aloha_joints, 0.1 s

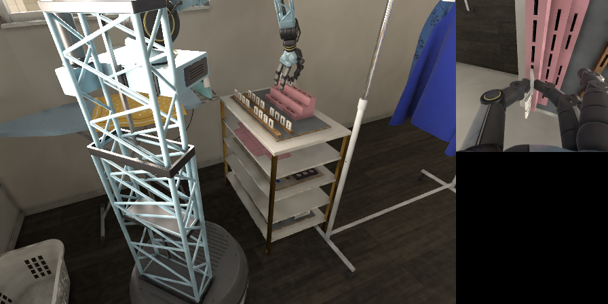R joints 27 63 15 81 -34 22 -130, 883 -257 188, 30 -9 -95, -70 65 -29, 1, tips 0 -13 175, 30 96 176, 0 11 178, -30 94 176. Torso joints 756. Base. Camera -605 -570 709, 73 37 -57, 42 -90 -4
[0.468, 1.105, 0.262, 1.406, -0.595, 0.376, -2.272, 0.01, 0.000, -0.013, 0.175, 0.030, 0.096, 0.176, 0.000, 0.011, 0.178, -0.030, 0.094, 0.176, 0.756, 0.000, 0.000, 0.000]

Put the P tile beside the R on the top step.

[0.467, 1.120, 0.261, 1.387, -0.597, 0.374, -2.272, 0.00, 0.000, -0.007, 0.172, 0.030, 0.094, 0.176, 0.000, 0.000, 0.173, -0.030, 0.094, 0.176, 0.757, 0.000, 0.000, 0.000]
